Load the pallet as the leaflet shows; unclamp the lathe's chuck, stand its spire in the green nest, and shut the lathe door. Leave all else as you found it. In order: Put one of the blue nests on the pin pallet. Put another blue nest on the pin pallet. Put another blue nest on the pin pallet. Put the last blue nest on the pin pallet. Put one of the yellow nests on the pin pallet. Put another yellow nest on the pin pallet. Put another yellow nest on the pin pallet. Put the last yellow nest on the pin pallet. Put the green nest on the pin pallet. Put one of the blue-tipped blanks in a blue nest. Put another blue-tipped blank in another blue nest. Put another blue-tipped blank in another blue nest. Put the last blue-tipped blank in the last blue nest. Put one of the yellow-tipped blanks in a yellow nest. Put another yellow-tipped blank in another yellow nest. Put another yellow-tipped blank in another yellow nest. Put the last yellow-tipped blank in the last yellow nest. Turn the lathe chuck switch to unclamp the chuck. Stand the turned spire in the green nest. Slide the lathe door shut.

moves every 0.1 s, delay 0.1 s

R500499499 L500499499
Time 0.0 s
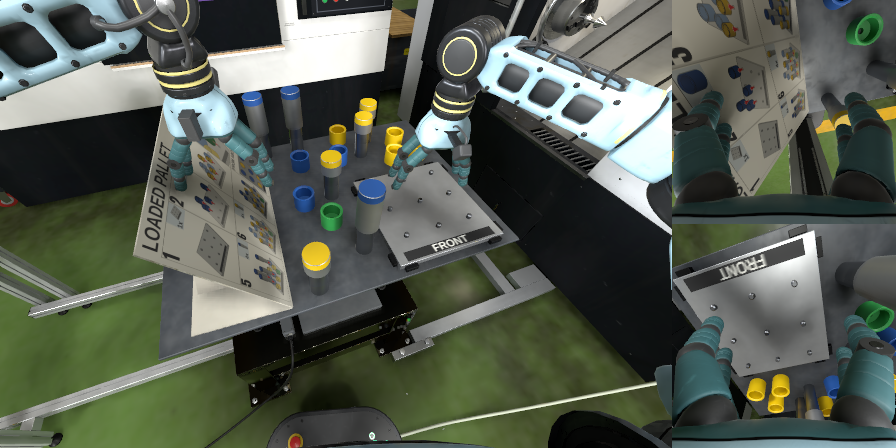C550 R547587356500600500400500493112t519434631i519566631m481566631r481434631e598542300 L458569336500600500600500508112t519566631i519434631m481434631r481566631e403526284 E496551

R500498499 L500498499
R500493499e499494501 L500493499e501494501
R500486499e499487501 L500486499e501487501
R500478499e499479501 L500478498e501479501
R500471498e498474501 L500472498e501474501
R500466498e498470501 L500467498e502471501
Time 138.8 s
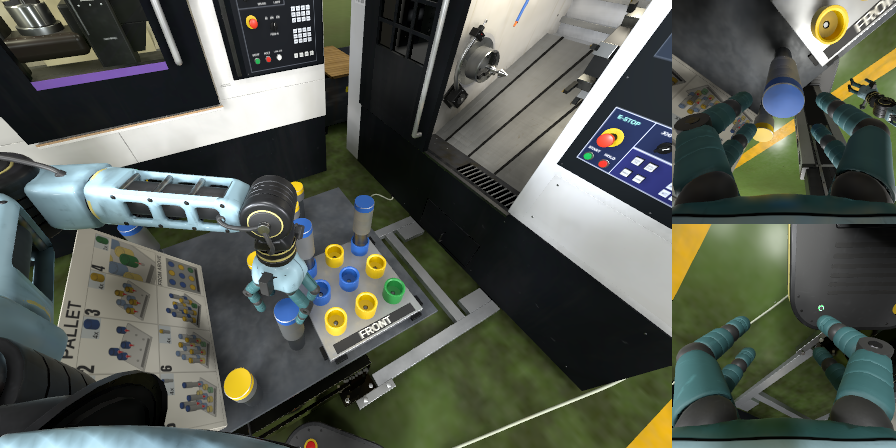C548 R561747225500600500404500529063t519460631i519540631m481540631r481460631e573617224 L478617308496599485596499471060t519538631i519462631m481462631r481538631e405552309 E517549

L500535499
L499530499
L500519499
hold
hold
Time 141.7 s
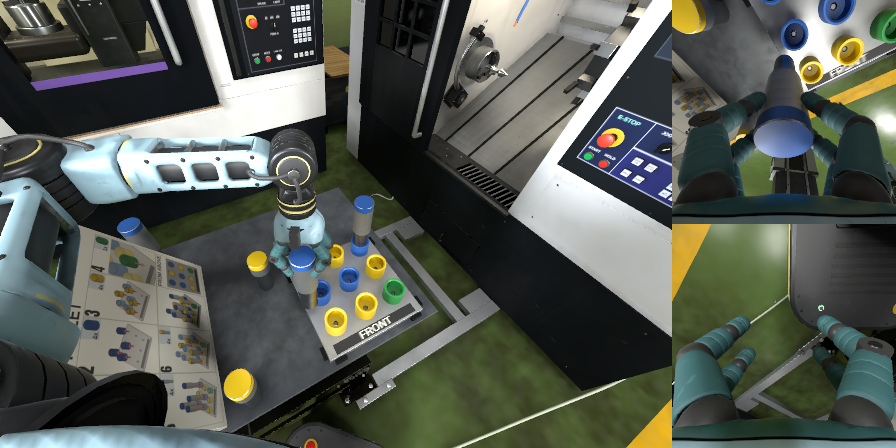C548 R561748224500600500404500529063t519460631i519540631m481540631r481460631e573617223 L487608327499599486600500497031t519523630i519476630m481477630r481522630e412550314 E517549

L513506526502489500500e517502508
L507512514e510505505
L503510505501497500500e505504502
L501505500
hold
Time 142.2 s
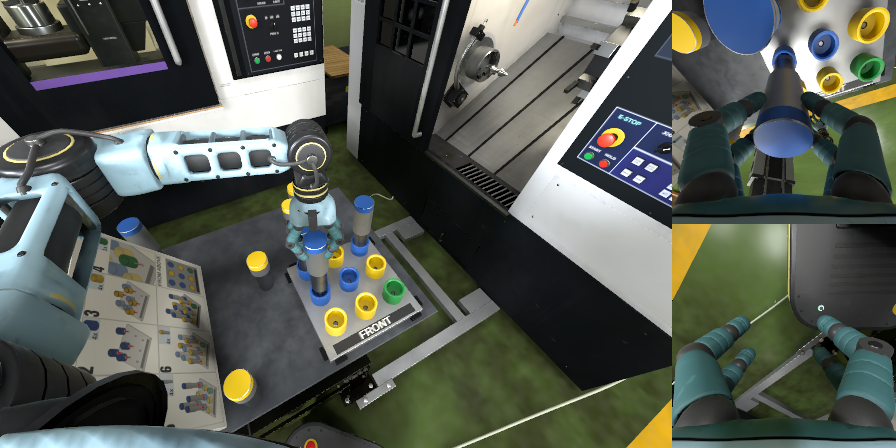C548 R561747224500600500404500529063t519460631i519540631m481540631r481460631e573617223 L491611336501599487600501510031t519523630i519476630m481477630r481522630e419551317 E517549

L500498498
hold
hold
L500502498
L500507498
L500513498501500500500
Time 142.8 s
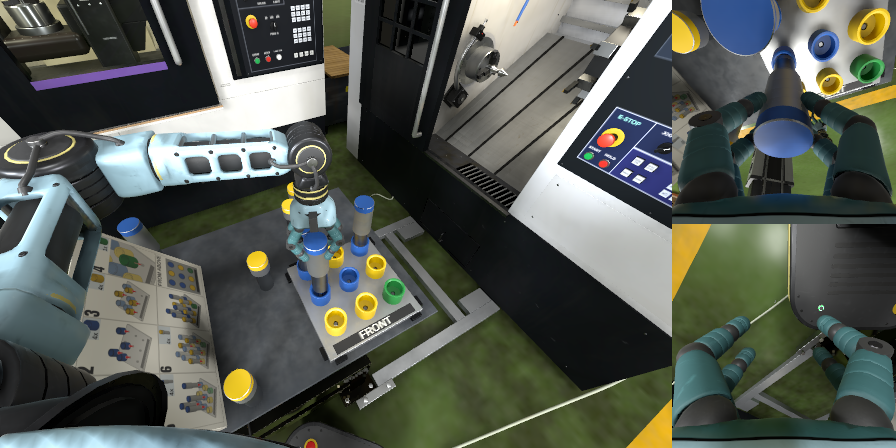C548 R561748224500600500404500529063t519460631i519540631m481540631r481460631e573617223 L491612336501599487599500510031t519523630i519476630m481477630r481522630e419551317 E517549

L500515499
L500516499
L500516499
L500516499
L500514499
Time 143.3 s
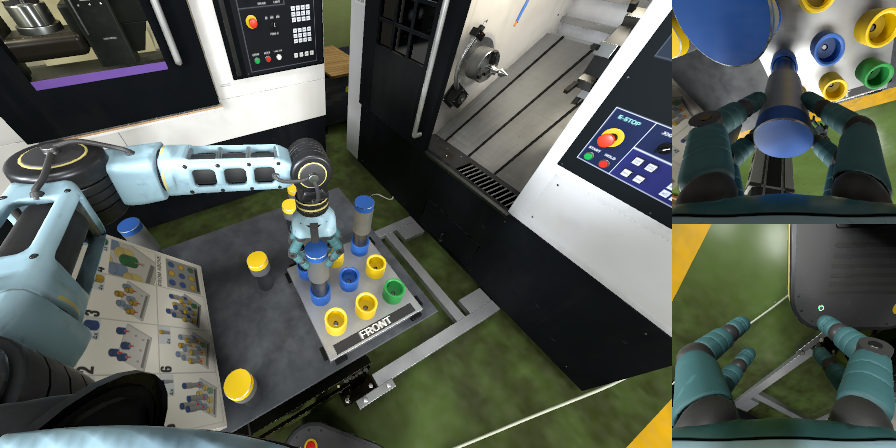C548 R561748224500600500404500529063t519460631i519540631m481540631r481460631e573617223 L491620336501599487599500510031t519523630i519476630m481477630r481522630e419554318 E517549

L500509498
hold
L500500498
hold
hold
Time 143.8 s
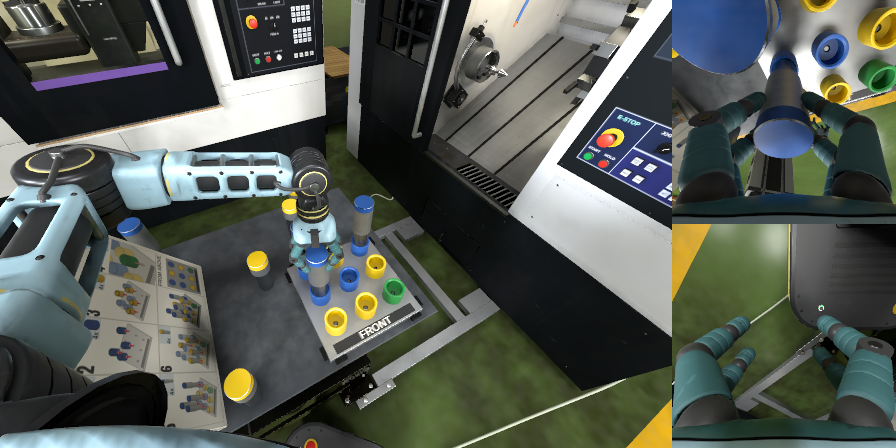C548 R561748224500600500404500529063t519460631i519540631m481540631r481460631e573617224 L491623336501599488599500510031t519523630i519476630m481477630r481522630e419555318 E517549

L500501499t499488496i501521493m501520493r501481493
L500500499t500499500i500499500m500499500r500500501
Lt500502500i500498500m500498500r500502500
Lt500504500i500496500m500496500r500504500
Lt500511500i500491500m500489500r500511500
Lt499515500i500487500m500485500r500515500
Lt499510500i500490500m500489500r500511500
Lt499504500i500495500m500495500
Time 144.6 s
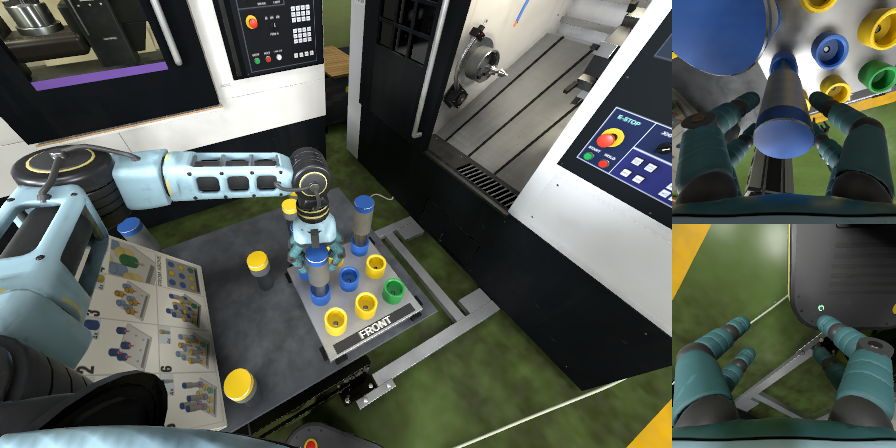C548 R561748224500600500404500529063t519460631i519540631m481540631r481460631e573617224 L491623336501599488599500510046t520531630i519469631m481470631r481530631e419555318 E517549

L500494499
L500482499t500500501
L497467500
L489455501
L476454504
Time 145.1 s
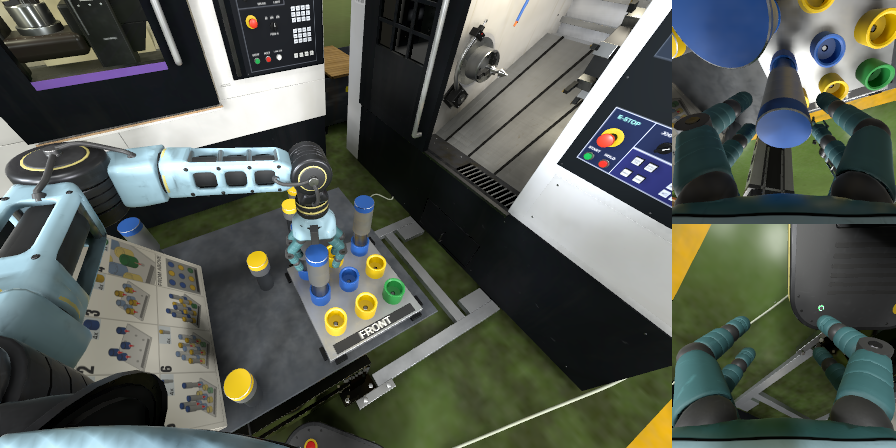C548 R561748224500600500404500529063t519460631i519540631m481540631r481460631e573617224 L491619336501599488599500510060t519539631i519462631m481462631r481538631e419554317 E517549

L456464509499499500500
L441477513
L430486515499498500500
L427492515499498501500
L426494515499498501500
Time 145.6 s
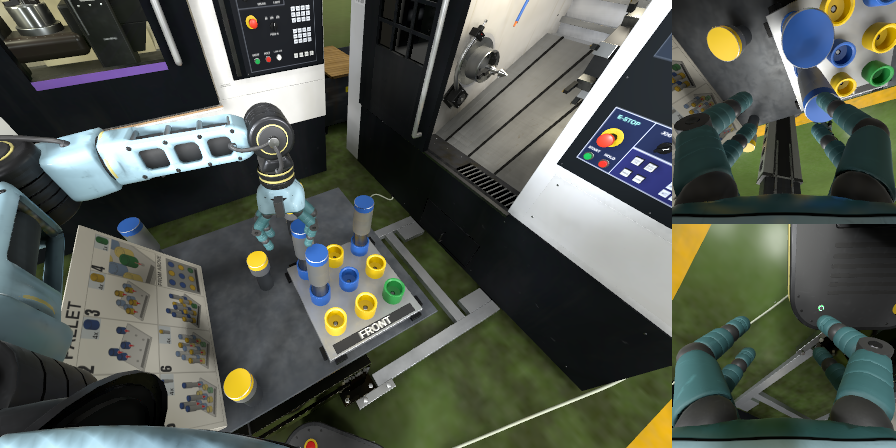C548 R561748225500600500404500529063t519460631i519540631m481540631r481460631e573617224 L475605340502599488599499512060t519539631i519462631m481462631r481538631e406550310 E517549

L426496515499498501500
L426497515500497501500
L425498515
L425498515500498501500
L425498515499498501500
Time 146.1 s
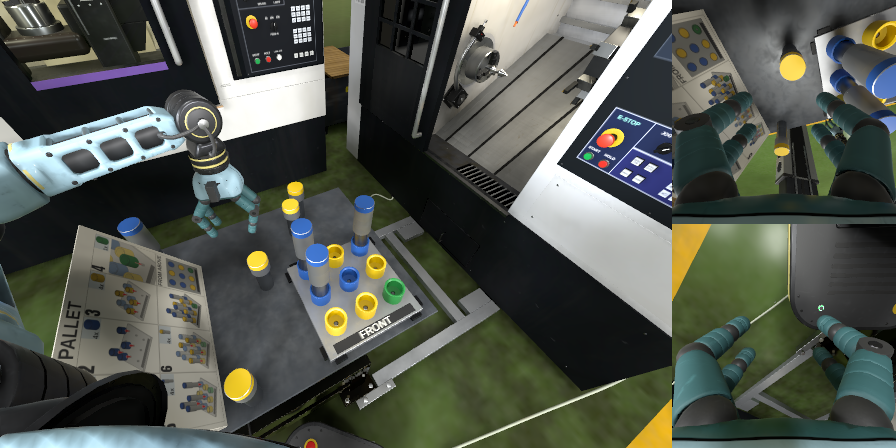C548 R561748225500600500404500529063t519460631i519540631m481540631r481460631e573617224 L448604346503599487599499514060t519538631i519462631m481462631r481538631e393550297 E517549

L426498515499498501500
L426499515499498501500
L426499515500498501500
L426500515500497501500
L426500515
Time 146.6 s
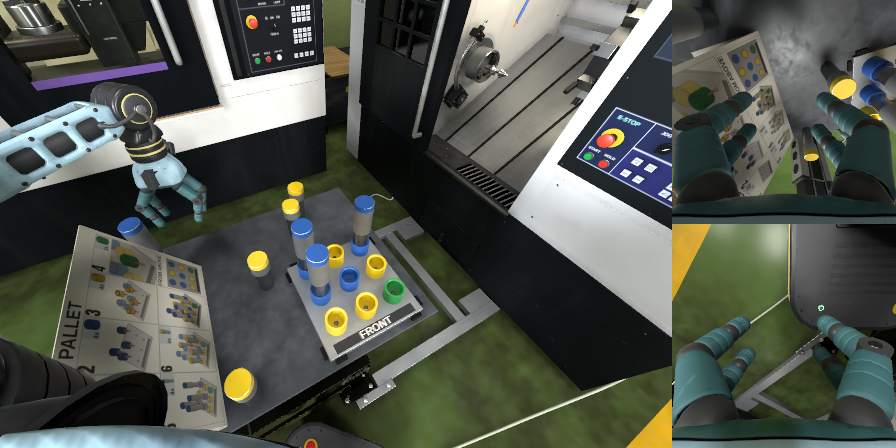C548 R561748225500600500404500529063t519460631i519540631m481540631r481460631e573617224 L419603352504599486598499517060t519538631i519462631m481462631r481538631e388550289 E517549

L426503515500498501500
L427507515500498501500e505499510
Re501500500 L432513513500498501500e509499515
L441519511501498502500
L454523508
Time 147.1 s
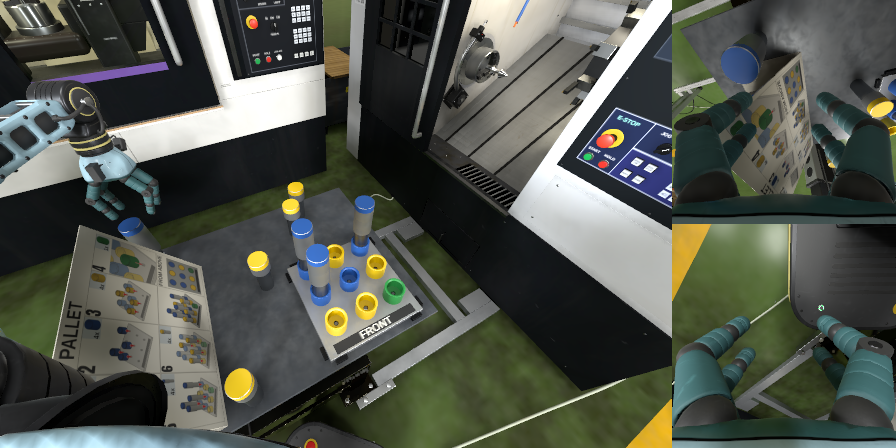C548 R561748225500600500404500529063t519460631i519540631m481540631r481460631e572617224 L387605360505599485598498521060t519538631i519462631m481462631r481538631e389550291 E517549

L470524505501499502500
L484520502
L493513500
hold
hold
